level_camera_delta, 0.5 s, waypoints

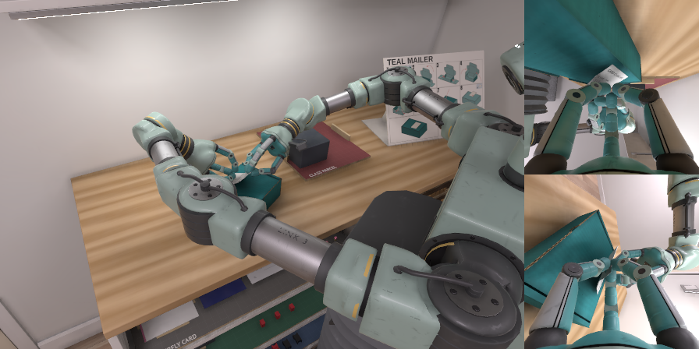R -15 537 706, -61 31 -73, -69 -66 31, 0, tips 0 -10 146, 4 2 146, -7 2 146. L -70 551 712, 65 68 33, -70 37 61, 4, tips 0 10 147, 9 -5 147, -9 -5 147. Base. Camera 650, 2 62 79, 100 -3 0

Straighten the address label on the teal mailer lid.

R500506500498500498500t500507496i488494492m512495493 L509523500500499500501t500500500i500500500m500500500 B500500500
